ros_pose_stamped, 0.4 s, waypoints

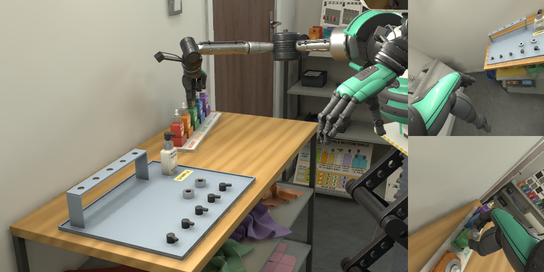R 572 -481 113, 1 0 -100, -24 -97 0, 22, tips 15 28 124, 24 64 125, 7 65 125, -10 42 56, -22 42 51. L 370 363 274, 0 0 -100, -100 0 0, 96, tips 15 12 123, 21 -106 124, 4 -106 125, -13 -107 122, -28 -104 102. Base. Camera 797 1288 636, -14 -93 -34, -99 16 -3
right_pose: {position: {x: 0.5719, y: -0.4813, z: 0.1129}, orientation: {x: 0.993, y: -0.119, z: 0.006, w: 0.001}}
right_gripper: {position: 0.0222}
right_thumb: {thumb_x: 0.0154, thumb_y: 0.0277, thumb_z: 0.1242}
right_index: {index_x: 0.0235, index_y: 0.0645, index_z: 0.1250}
right_middle: {middle_x: 0.0066, middle_y: 0.0654, middle_z: 0.1254}
right_ring: {ring_x: -0.0099, ring_y: 0.0424, ring_z: 0.0560}
right_little: {little_x: -0.0217, little_y: 0.0416, little_z: 0.0508}
left_pose: {position: {x: 0.3703, y: 0.3634, z: 0.2744}, orientation: {x: 0.707, y: -0.707, z: 0.000, w: 0.000}}
left_gripper: {position: 0.0960}
left_thumb: {thumb_x: 0.0150, thumb_y: 0.0120, thumb_z: 0.1231}
left_index: {index_x: 0.0211, index_y: -0.1057, index_z: 0.1242}
left_middle: {middle_x: 0.0040, middle_y: -0.1062, middle_z: 0.1253}
left_ring: {ring_x: -0.0126, ring_y: -0.1069, ring_z: 0.1215}
left_little: {little_x: -0.0281, little_y: -0.1044, little_z: 0.1022}
base: {forward: 0.0000, left: 0.0000, turn_left: 0.000}

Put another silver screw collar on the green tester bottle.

right_pose: {position: {x: 0.5701, y: -0.4803, z: 0.1136}, orientation: {x: 0.976, y: -0.217, z: -0.003, w: 0.002}}
right_gripper: {position: 0.0072}
right_thumb: {thumb_x: 0.0176, thumb_y: 0.0417, thumb_z: 0.1202}
right_index: {index_x: 0.0224, index_y: 0.0582, index_z: 0.1231}
right_middle: {middle_x: 0.0063, middle_y: 0.0576, middle_z: 0.1226}
right_ring: {ring_x: -0.0100, ring_y: 0.0427, ring_z: 0.0560}
right_little: {little_x: -0.0208, little_y: 0.0408, little_z: 0.0512}
left_pose: {position: {x: 0.3702, y: 0.3635, z: 0.2744}, orientation: {x: 0.707, y: -0.707, z: 0.000, w: 0.001}}
base: {forward: -0.0001, left: -0.0001, turn_left: 0.000}
